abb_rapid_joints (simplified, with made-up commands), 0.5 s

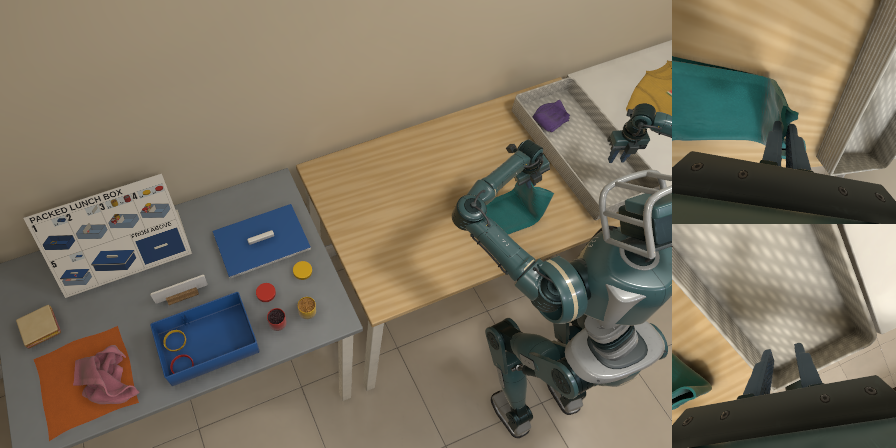R joints 121 63 -111 108 -75 92 -118, 422 -307 960, 0 0 -100, -32 -95 0, 30. L joints 98 22 -92 92 -77 73 -110, 465 -12 919, 1 -31 -95, 1 -95 31, 7. Torso joints 299. Base. Camera -412 1029 2601, 49 -19 -85, -38 -93 -1
T_ROB_R: MoveAbsJ [121.2,62.8,-111.2,107.9,-74.7,92.2,-118.3], v10, fine, tool0;
T_ROB_R: g_MoveTo 30.0;
T_ROB_L: MoveAbsJ [97.7,22.0,-92.2,92.1,-77.2,73.5,-110.2], v10, fine, tool0;
T_ROB_L: g_MoveTo 7.1;
Set_torso [299.0];
Set_base [0.0,0.0,0.0];

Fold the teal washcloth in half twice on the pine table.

T_ROB_R: MoveAbsJ [121.2,62.8,-111.2,107.9,-74.8,92.2,-118.3], v10, fine, tool0;
T_ROB_L: MoveAbsJ [87.5,47.7,-85.9,102.8,-71.8,65.9,-128.1], v300, fine, tool0;
T_ROB_L: g_MoveTo 6.5;
Set_base [0.0,-0.1,0.0];
